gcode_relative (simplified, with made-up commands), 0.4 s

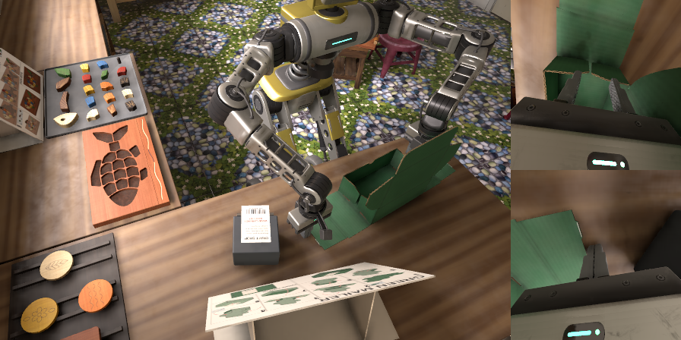R 491 -337 13, 0 0 -100, 6 -100 0, 0. L 475 62 84, 7 0 -100, 100 6 7, 49. Base. Camera 853 -690 867, -57 30 -77, 46 89 0

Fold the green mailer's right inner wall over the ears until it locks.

T1 G91 G1 X-0.6 Y13.2 Z14.4 A3.9 B0.1 C0.4 S5.0
T2 G91 G1 X0.0 Y0.0 Z0.0 A0.0 B0.0 C0.0 S50.0
